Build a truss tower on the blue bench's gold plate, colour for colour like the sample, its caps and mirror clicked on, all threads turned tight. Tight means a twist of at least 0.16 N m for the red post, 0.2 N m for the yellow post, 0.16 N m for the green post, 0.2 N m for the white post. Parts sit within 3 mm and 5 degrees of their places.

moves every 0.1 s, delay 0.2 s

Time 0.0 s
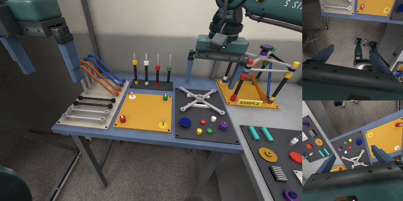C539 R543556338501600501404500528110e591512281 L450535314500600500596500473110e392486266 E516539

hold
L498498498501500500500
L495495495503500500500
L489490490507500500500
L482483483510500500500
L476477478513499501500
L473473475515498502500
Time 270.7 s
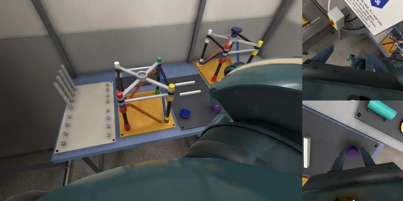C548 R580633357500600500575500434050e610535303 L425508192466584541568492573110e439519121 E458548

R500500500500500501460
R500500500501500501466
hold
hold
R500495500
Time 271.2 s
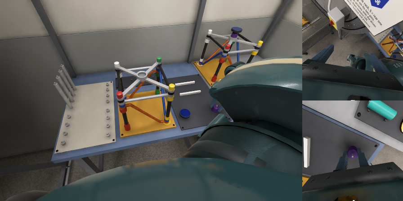C548 R579633357499600500575501434029e610536303 L425508192466584541568492573110e439519121 E458548

R500486500
R492473500e504500490
R478460500499500499500e504502493
R464454501
R455455501
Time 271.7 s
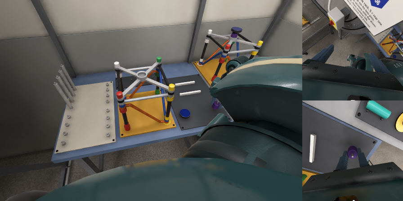C548 R575623358500600500575500434029e612536300 L425508192466584541568492573110e439519121 E458548

R450458500
R448459500
R448460500
R446460501
R446461501
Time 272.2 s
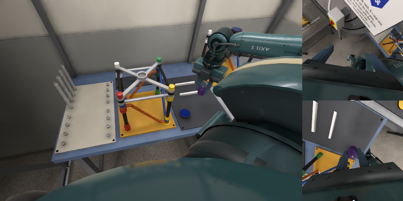C548 R548599358500600500575500434029e606536311 L425508192466584541568492573110e439519121 E458548

R445461501
R445463500
R444465501
R442467501
R442472501e450489532
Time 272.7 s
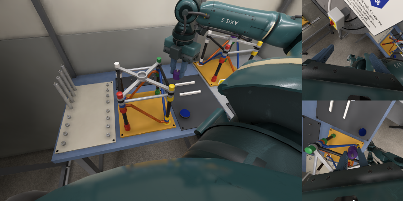C548 R518579359500600499575500434029e588535332 L425508192466584541568492573110e439519121 E458548

R446482500e452489526
R454496500e461493518
R469508500
R485513501
R496511501
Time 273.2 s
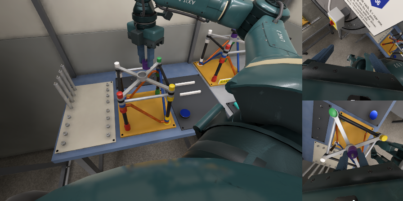C548 R493572359500600499575499434029e566530345 L425508192466584541568492573110e440519121 E458548

R500506500
R500502500
hold
hold
hold
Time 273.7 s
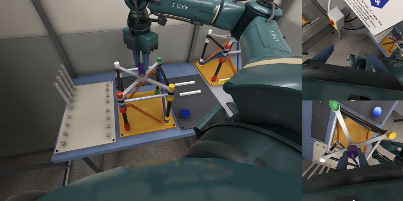C548 R492575359500600500575500434029e565531345 L425508192466584541568492573110e439519121 E458548

R500505498
R499511497501500500500
R499514498
R499513499
R500508499
hold
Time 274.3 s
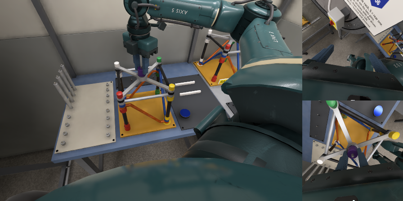C548 R491580358500600500575500434029e565533345 L425508192466584541568492573110e439519121 E458548

hold
R500502500500500500540
R500502500500500500540
R500501500500500500540
R500500500500500500534
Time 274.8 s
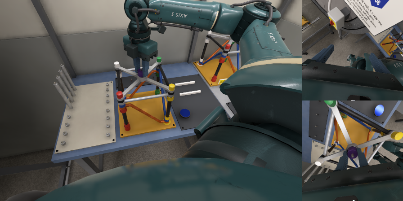C548 R491581358500600501575501434036e565533345 L425508192466584541568492573110e439519121 E458548

hold
hold
hold
hold
R500495500
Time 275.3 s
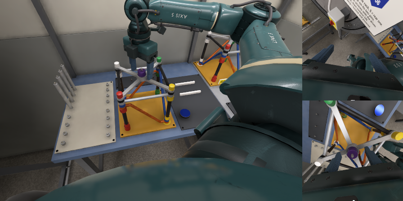C548 R491581358500600501575501434074e565533345 L425508192466584541568492573110e439519121 E458548

R501486500
R507479499500501500500
R519476497500503500500
R534481495500505500500
R550494492499507499500
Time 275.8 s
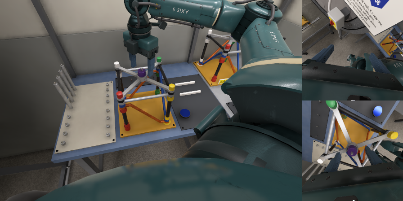C548 R493575358500600501574501433074e568531344 L425508192466584541568492573110e440519121 E458548

R558509491499509499500
R558521490499509500500
R553531491500508500500
R546540492500507499500
R538548494500506499500
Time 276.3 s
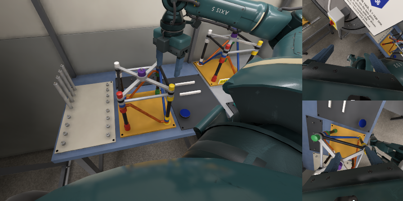C548 R521577353499600500564500423074e594535327 L425508192466584541568492573110e439519121 E458548

R530554495500505500500e520503475
R522558496500504500500e511503485 Le501501499
R515561498
R508557500500501500500
R504551499
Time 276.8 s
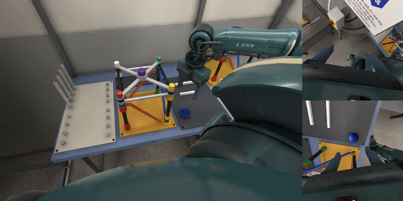C548 R538606350500600500556500417074e603536316 L425508192466584541568492573110e440519121 E458548

R501537500
R501525500
R500513500
hold
R500501500
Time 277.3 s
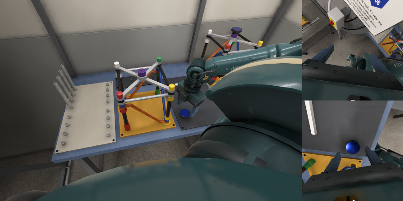C548 R540627350501600500556499417074e599537321 L425508192466584541568492573110e440519121 E458548

R500500500
hold
hold
R500508500
R501516500
R502518500500501501500
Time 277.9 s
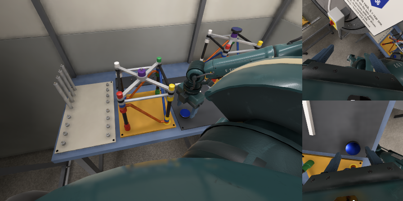C548 R540629350500600500556500417074e599537322 L425508192466584541568492573110e440519121 E458548

R502514500
R501508500
R500503500
hold
hold
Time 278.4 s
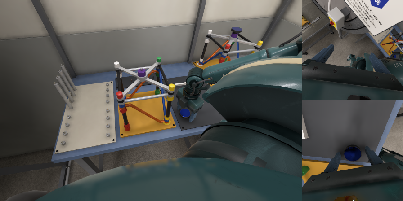C548 R541635350500600500555500417074e597538323 L425508192466584541568492573110e440519121 E458548

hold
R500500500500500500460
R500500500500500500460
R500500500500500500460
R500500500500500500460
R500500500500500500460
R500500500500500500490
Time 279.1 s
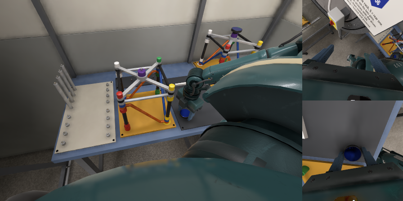C548 R541635350500600500555500417052e597538323 L425508192466584541568492573110e440519121 E458548

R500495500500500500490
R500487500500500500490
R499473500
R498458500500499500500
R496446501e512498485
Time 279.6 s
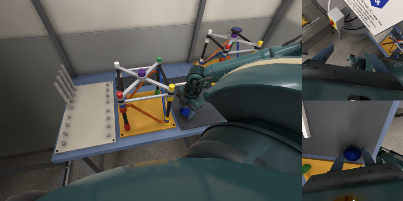C548 R541629350499600500555500416051e599537321 L425508192466584541568492573110e440519121 E458548

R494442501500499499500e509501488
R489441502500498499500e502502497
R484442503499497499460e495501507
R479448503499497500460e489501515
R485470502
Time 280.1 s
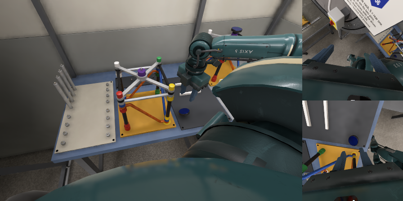C548 R536599351500600500558500418041e602536317 L425508192466584541568492573110e440519121 E458548

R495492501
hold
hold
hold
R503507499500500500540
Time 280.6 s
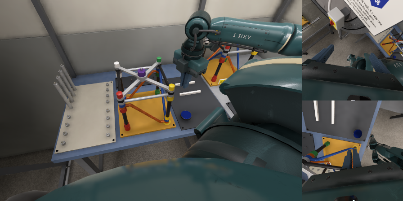C548 R532591352500600500559500419000e600536320 L425508192466584541568492573110e440519121 E458548

R507516497500500500540
R514529494500500500540
R518541492500500500540
R517549492500500500540
R513552494500500500540
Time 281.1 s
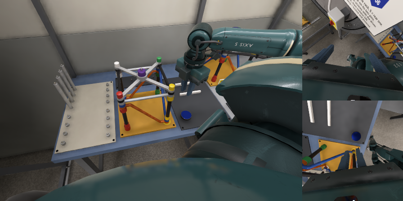C548 R537603349500600499559500419030e603536315 L425508192466584541568492573110e440519121 E458548

R507546497500500500535
R503539498
R501527499
R500515500
R500507500
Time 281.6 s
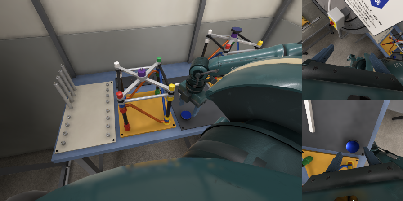C548 R541626347500600499559499419074e601536318 L425508192466584541568492573110e440519121 E458548

hold
hold
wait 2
R500509501
R500517501
R500519500
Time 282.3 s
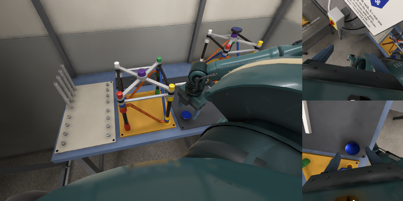C548 R541628347500600500559500419074e600536320 L425508192466584541568492573110e440519121 E458548

R501515500501501500500
R501509500
R500503500
hold
R500500500
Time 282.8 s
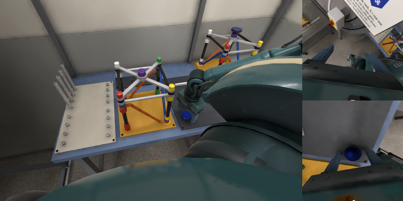C548 R542635347500600500558500419074e598537322 L425508192466584541568492573110e440519121 E458548

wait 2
R500500500500500500460
R500500500500500500460
R500500500500500500460
R500500500500500500460
R500500500500500501460
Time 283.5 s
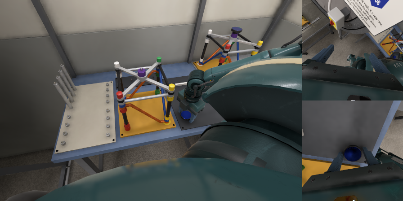C548 R542635347500600500559500419052e598537322 L425508192466584541568492573110e440519121 E458548

R500500500500500500490
R500495500500500500490
R500487500500500500490
R500473500
R499456500e515497482
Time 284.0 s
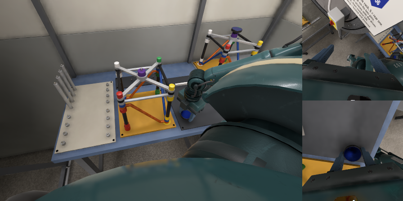C548 R542633347500600500558500419051e599537321 L425508192466584541568492573110e440519121 E458548

R497443501500499500500e515499480
R495439501e511501484
R491439502499498500500e504502494
R486440503e497502506
R478443505499497500500e488501518
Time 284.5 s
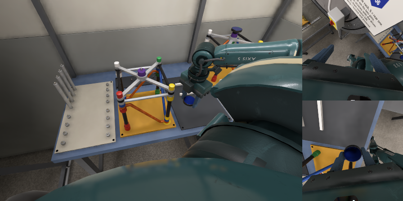C548 R539604348499600500560501420051e605536313 L425508192466584541568492573110e440519121 E458548

R469446507500496500500
R459456509500495499500
R449465511500494499500
R443472512500494500500
R443475512500494501500
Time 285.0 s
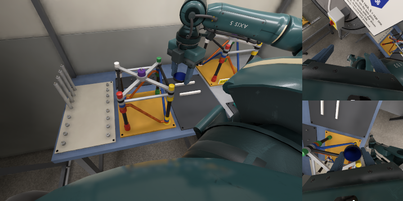C548 R521578352500600500566500425051e591535329 L425508192466584541568492573110e440519121 E458548

R446479512500494501500
R452486510500494500500
R464494508500496500500
R479501505500498501500
R491505502
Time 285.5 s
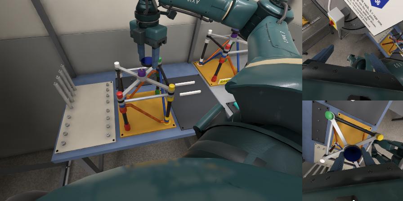C548 R494569358500600499573499432051e567530344 L425508192466584541568492573110e440519121 E458548

hold
R499501500501499500500
hold
R500500500500500500500
hold
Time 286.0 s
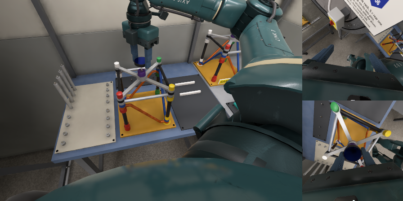C548 R492570359500600500574500433051e565531345 L425508192466584541568492573110e440519121 E458548

hold
hold
R499503500
R499507500e499499500
R500508500e500500500
R500507500e500501500
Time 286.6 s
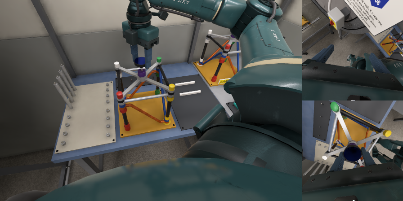C548 R491571359500600500574500432051e565531345 L425508192466584541568492573110e440519121 E458548

R500507500e500501500
R500506500e499501500
R500505500
R500505500
R500506500
